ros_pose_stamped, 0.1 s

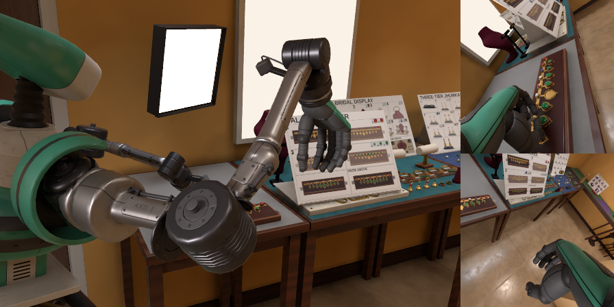R 420 -442 338, -19 0 -98, 98 0 -19, 36, tips 15 21 124, 21 72 125, 4 72 125, -12 73 122, -27 75 109. L 512 -16 38, 7 1 -100, -98 -17 -7, 0, tips 17 -37 105, 19 -58 106, 7 -44 73, -10 -40 64, -21 -39 58. Base. Camera -219 -862 600, 67 67 -31, 71 -70 2
right_pose: {position: {x: 0.4196, y: -0.4424, z: 0.3377}, orientation: {x: -0.702, y: -0.706, z: 0.067, w: 0.066}}
right_gripper: {position: 0.0365}
right_thumb: {thumb_x: 0.0155, thumb_y: 0.0209, thumb_z: 0.1241}
right_index: {index_x: 0.0211, index_y: 0.0724, index_z: 0.1255}
right_middle: {middle_x: 0.0045, middle_y: 0.0722, middle_z: 0.1250}
right_ring: {ring_x: -0.0121, ring_y: 0.0729, ring_z: 0.1220}
right_little: {little_x: -0.0272, little_y: 0.0748, little_z: 0.1094}
left_pose: {position: {x: 0.5122, y: -0.0157, z: 0.0379}, orientation: {x: -0.766, y: 0.642, z: -0.023, w: 0.025}}
left_gripper: {position: 0.0000}
left_thumb: {thumb_x: 0.0175, thumb_y: -0.0366, thumb_z: 0.1055}
left_index: {index_x: 0.0186, index_y: -0.0579, index_z: 0.1060}
left_middle: {middle_x: 0.0066, middle_y: -0.0436, middle_z: 0.0725}
left_ring: {ring_x: -0.0096, ring_y: -0.0401, ring_z: 0.0644}
left_little: {little_x: -0.0211, little_y: -0.0389, little_z: 0.0582}
base: {forward: 0.0000, left: 0.0000, turn_left: 0.000}

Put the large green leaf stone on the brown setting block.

right_pose: {position: {x: 0.4193, y: -0.4423, z: 0.3376}, orientation: {x: -0.702, y: -0.706, z: 0.067, w: 0.066}}
right_gripper: {position: 0.0363}
right_thumb: {thumb_x: 0.0154, thumb_y: 0.0205, thumb_z: 0.1240}
right_index: {index_x: 0.0209, index_y: 0.0730, index_z: 0.1252}
right_little: {little_x: -0.0273, little_y: 0.0749, little_z: 0.1094}
left_pose: {position: {x: 0.5263, y: 0.0151, z: 0.0425}, orientation: {x: -0.785, y: 0.618, z: -0.022, w: 0.026}}
left_gripper: {position: 0.0192}
left_thumb: {thumb_x: 0.0165, thumb_y: -0.0226, thumb_z: 0.1075}
left_index: {index_x: 0.0166, index_y: -0.0719, index_z: 0.1080}
left_middle: {middle_x: 0.0066, middle_y: -0.0436, middle_z: 0.0745}
left_ring: {ring_x: -0.0096, ring_y: -0.0401, ring_z: 0.0664}
left_little: {little_x: -0.0208, little_y: -0.0390, little_z: 0.0595}
base: {forward: 0.0000, left: 0.0002, turn_left: 0.000}
